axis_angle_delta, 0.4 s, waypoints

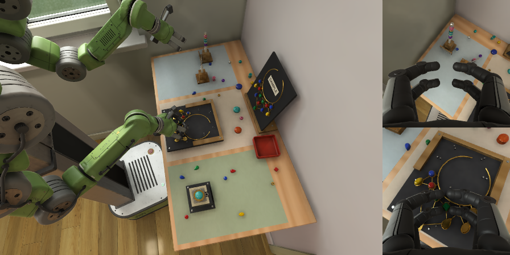R 375 -81 27, 58 16 -80, 27 -96 0, 4, tips 18 -11 130, 18 9 130, -18 13 130, -18 -14 130. L 496 204 201, 54 20 -82, 34 -94 0, 22, tips 18 19 130, 18 -19 131, -18 -19 131, -18 19 131. Base. Camera 314 -494 804, 11 44 -89, 91 -40 -8

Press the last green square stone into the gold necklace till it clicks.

right position: 0.0 0.0 0.2; rotation: 0.05 -0.08 -1.00 0.5; gripper: 1.6; thumb: 0.0 -0.5 0.0; index: 0.0 0.7 0.1; middle: 0.0 0.3 0.1; ring: 0.0 -0.2 0.0
left position: 0.1 -0.1 0.0; rotation: 0.19 0.59 -0.78 0.5; gripper: 2.3; thumb: 0.0 0.1 0.0; index: 0.0 0.0 0.0; middle: 0.0 0.0 0.0; ring: 0.0 0.0 0.0
base: 0.0 0.0 0.0
